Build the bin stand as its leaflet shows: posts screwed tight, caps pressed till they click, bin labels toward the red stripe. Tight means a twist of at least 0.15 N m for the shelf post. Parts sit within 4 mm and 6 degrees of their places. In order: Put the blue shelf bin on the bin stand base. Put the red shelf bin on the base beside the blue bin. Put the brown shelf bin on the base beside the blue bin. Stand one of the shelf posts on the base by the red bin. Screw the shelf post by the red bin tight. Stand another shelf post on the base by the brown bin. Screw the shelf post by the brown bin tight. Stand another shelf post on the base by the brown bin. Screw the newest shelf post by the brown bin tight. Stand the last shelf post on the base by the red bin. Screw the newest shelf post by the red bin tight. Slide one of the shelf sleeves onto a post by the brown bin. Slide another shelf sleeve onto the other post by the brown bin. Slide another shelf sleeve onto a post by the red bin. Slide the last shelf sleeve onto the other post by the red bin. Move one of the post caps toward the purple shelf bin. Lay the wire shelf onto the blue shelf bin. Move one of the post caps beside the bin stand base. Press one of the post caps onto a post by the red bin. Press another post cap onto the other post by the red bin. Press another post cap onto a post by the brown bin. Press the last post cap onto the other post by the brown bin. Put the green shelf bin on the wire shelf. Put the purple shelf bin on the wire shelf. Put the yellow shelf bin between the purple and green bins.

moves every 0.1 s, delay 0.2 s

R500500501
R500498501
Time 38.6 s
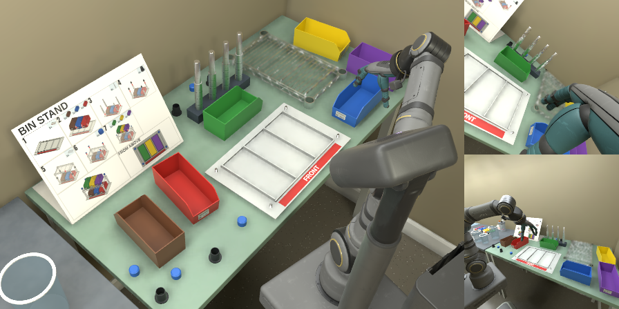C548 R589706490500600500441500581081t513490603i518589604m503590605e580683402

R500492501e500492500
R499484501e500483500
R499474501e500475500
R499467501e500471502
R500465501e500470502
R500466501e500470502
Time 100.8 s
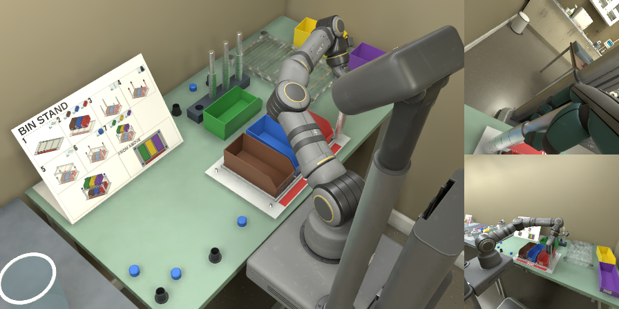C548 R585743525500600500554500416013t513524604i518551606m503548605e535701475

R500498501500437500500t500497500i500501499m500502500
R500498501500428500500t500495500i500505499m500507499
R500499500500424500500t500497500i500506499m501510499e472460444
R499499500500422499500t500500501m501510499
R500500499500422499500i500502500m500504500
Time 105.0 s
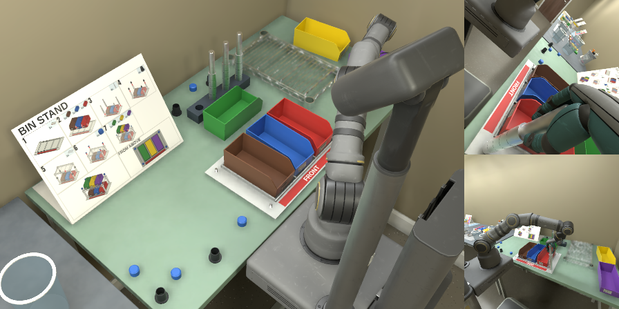C548 R584741525500600499422499437016t513522604i518552606m503548606e572685473

R500500500501527499500t500507498i500494498m500498499
R500500500501548499500t500508498i499493498m500498499
R500500500501565499500t501509498
R500500500500572500500m500497499
R500500501500575501500t503510498i499492497
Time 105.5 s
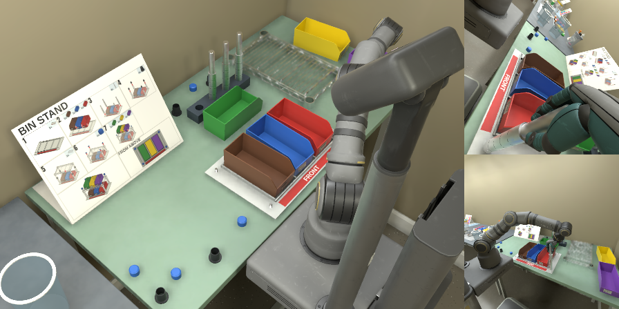C548 R584741525501600500407501463012t511524604i518550605m503548605e572682470

R500500500500576501500t503511497i500491497
R500500500501576501500t503512496i500491496m501496498
R500500500501576500500
R500500500500576500500
R500500499500573500500t504512497
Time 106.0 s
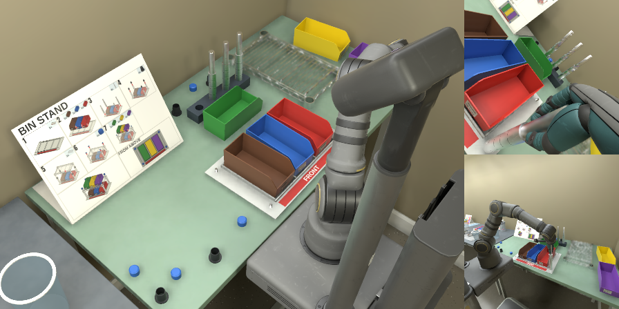C548 R584741525501600500419500558012t511525604i518549605m503548605e568666454

R500500499501564500500
R500500499501555500500
R499500499501547500500
R499500499501544500500e488497488
R498500500501541500500t503509497i498488496
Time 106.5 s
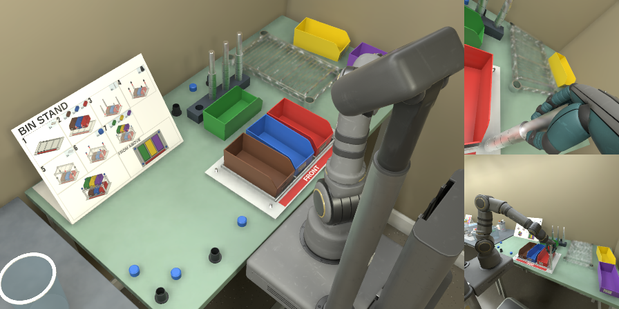C548 R585742525500600499495501600011t512526604i519551605m504549605e563658436

R498500500501541499500
R499500501500542499500
R499499500500551498500i499489497
R499499500500561498500
R499498500500570498500
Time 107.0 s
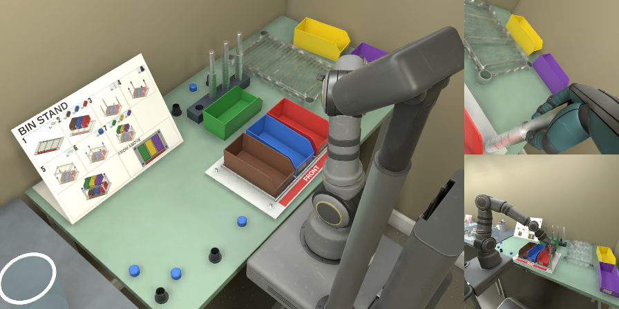C548 R585742525498600500550501587012t513526604i518551605m504549605e556658434

R499498500500574498500i499488496
R499499500500576498500
R498499500499576499500
R498500500499576499500
R498500500499575500500
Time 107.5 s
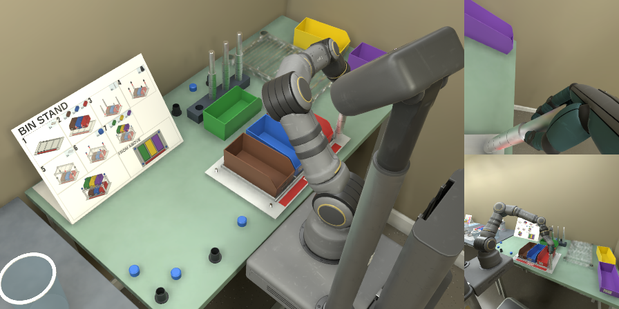C548 R585741525499600501599500511012t513525604i518550606m504548604e530672447

R498500500499575500500
R498500500499571500500
R498499500499553500500
hold
R499499500
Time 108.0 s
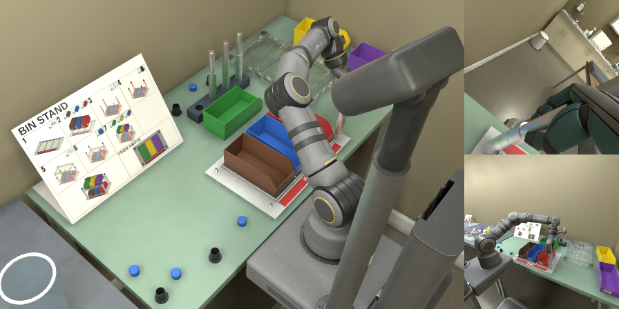C548 R585742525501600501563500423012t513525604i518550606m504548605e533690469

Rt503510498i499491497m500498500
Rt502508498i499492497m500499500
hold
Rt502506499i500494498
R499500501500495500500t501502500i500498500m500499500
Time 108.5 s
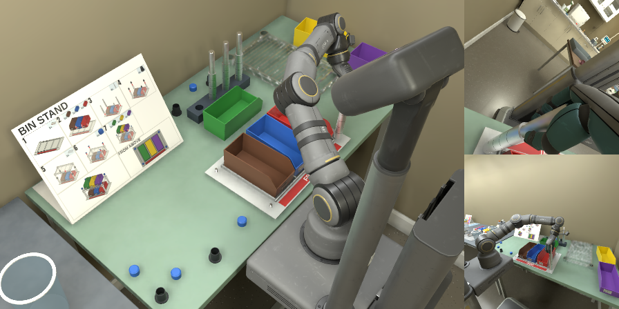C548 R585742525500600500549500413012t513524604i517550606m504548605e539694474

R499500501500488500500t500499500i500501500m500501500
R499500501500476500500t500499500
R500501500500464500500t500498500i500501500m500502500
R500500500500450500500t500497500i500502500m500503500e467477466
R500500500500437500500t500495500i500506500m500507500
R500499500500429499500t500497500i500507499m500509500
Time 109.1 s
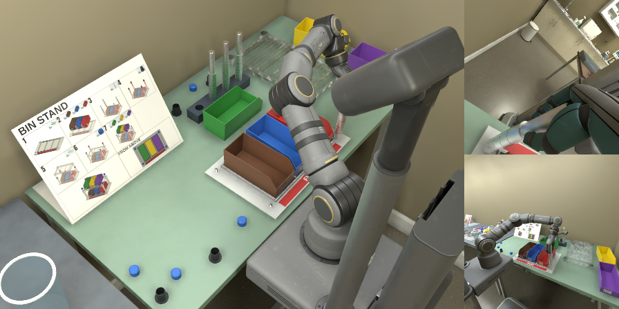C548 R585742525500600500565500424016t513523604i518553606m504549605e535691471

R500499500500424499500t499500500i500504499m500507500
R500500500500423499500m500503500
R499500500500422499500
R499501500500423499500
R498502499500424499500
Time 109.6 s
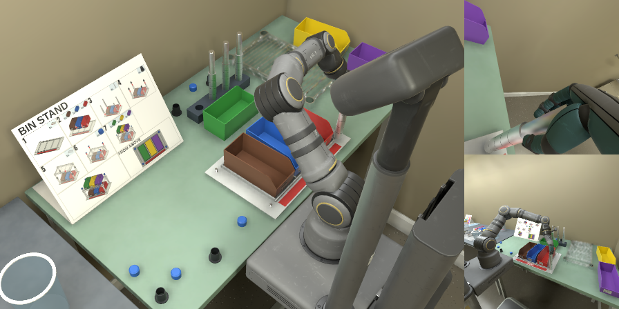C548 R585741525499600500600501504026t513520604i518559605m504558605e527676452

R499503500500433500500
R498502500501443500500
R499499501501452500500
R499496500501456500500
R500496500501458500500
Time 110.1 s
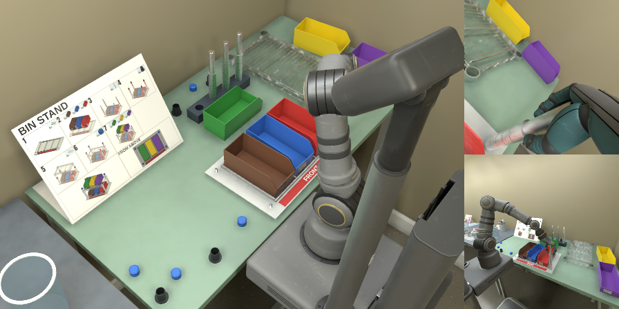C548 R584743525500600498555502584025t513521604i518559605m504558605e551659436

R500496501501457500500
R500497502501456500500
R500498502502448500500e514506520
R499499502502438501500
R499499502501429501500
